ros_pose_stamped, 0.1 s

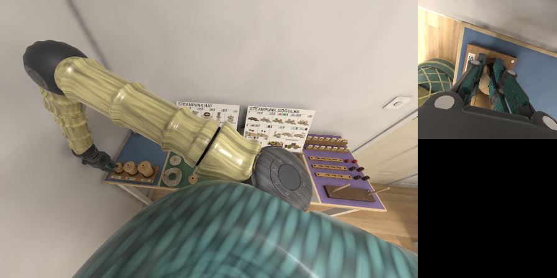R 798 24 61, 2 -3 -100, 55 -83 4, 17. Base. Camera 97 -58 849, 38 -47 -79, -78 -63 0
pose: {position: {x: 0.7978, y: 0.0245, z: 0.0607}, orientation: {x: 0.957, y: 0.289, z: 0.006, w: 0.020}}
gripper: {position: 0.0171}
base: {forward: 0.0000, left: 0.0000, turn_left: 0.000}

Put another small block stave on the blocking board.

pose: {position: {x: 0.7980, y: 0.0245, z: 0.0604}, orientation: {x: 0.957, y: 0.289, z: 0.006, w: 0.020}}
gripper: {position: 0.0321}
